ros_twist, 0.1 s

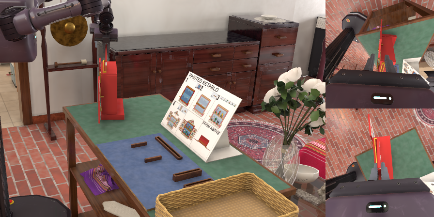R 466 131 337, 5 42 -91, 99 -12 0, 7. L 457 362 305, -5 -42 -91, 99 -11 0, 29. Base. Camera 241 -1856 825, 24 90 -37, 97 -24 4

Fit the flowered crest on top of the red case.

right_twist: {linear: {x: -0.023, y: 0.041, z: -0.054}, angular: {x: 0.00, y: -0.03, z: 0.02}}
right_gripper: {position: 0.000}
left_twist: {linear: {x: 0.000, y: 0.000, z: 0.000}, angular: {x: 0.00, y: 0.00, z: 0.00}}
left_gripper: {position: 0.029}
cmd_vel: {linear: {x: 0.000, y: 0.000}, angular: {z: 0.00}}
